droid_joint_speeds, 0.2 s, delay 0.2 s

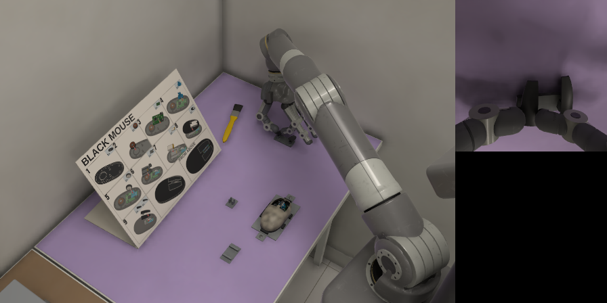R joints 15 65 -27 53 -11 111 94, 626 -268 23, -33 23 -92, -93 -25 27, 8, tips 0 -18 158, 30 108 170, 0 14 160, -30 112 168. Torso joints 675. Base. Camera -78 694 1220, 47 -48 -74, -72 -70 0

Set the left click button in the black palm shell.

[-0.34, -0.57, -0.08, 0.91, 0.15, -0.41, 0.17, 1.00, 0.000, 0.000, 0.000, 0.000, -0.006, 0.003, 0.000, 0.000, 0.000, 0.000, 0.000, 0.000, 0.000, 0.000, 0.000, 0.00]
